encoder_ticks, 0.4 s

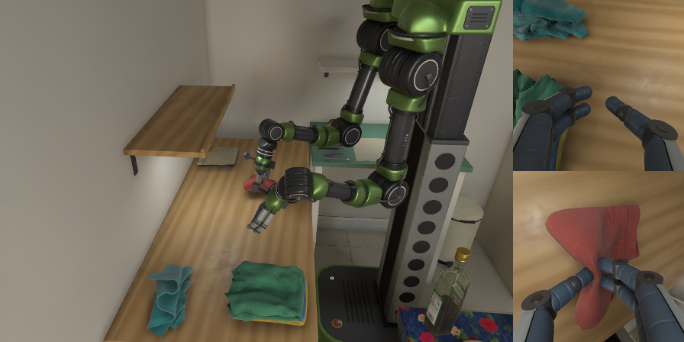R joints -30 9 99 6 -89 133, 495 -35 91, 6 -41 -91, -29 -88 38, 3, tips 0 -13 144, 12 7 147, -12 7 146. L joints 29 -6 120 47 -101 63, 492 330 151, 56 8 -83, 2 -100 -8, 16, tips 0 17 146, 12 -16 146, -12 -16 146. Torso joints 669. Base. Camera 395 1254 891, 8 -86 -51, -100 -9 -1
1712,2156,3176,2115,1032,3560,3,0,-13,144,12,7,147,-12,7,146,2383,1982,3418,2587,896,2765,16,0,17,146,12,-16,146,-12,-16,146,669,0,0,2048

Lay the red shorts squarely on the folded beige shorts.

1687,2098,3339,2020,970,3430,1,0,8,133,12,-13,137,-12,-11,137,2383,1982,3417,2586,896,2765,16,0,18,145,12,-16,146,-12,-16,146,669,0,0,2048
